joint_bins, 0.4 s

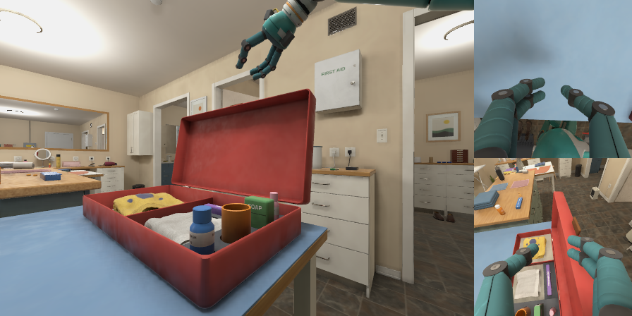R joints 129 71 -62 77 -81 62 -81, 695 -161 420, 68 50 -53, 55 -83 -7, 45, tips 0 -31 146, 12 31 147, -12 30 146. L joints 116 121 -71 119 -66 100 -26, 353 434 198, -1 0 -100, 60 -80 -1, 24, tips 0 21 146, 12 -20 147, -12 -20 146. Torso joints 374. Base. Head -12 0. Camera 182 -19 169, 98 -21 0, -21 -98 0

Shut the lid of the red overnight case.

125 126 131 117 134 129 116 91 128 128 128 128 128 128 128 128 128 128 128 128 128 128 128 128 49 128 128 128 128 128 128 128 128 128 128 128 128 128 128 128
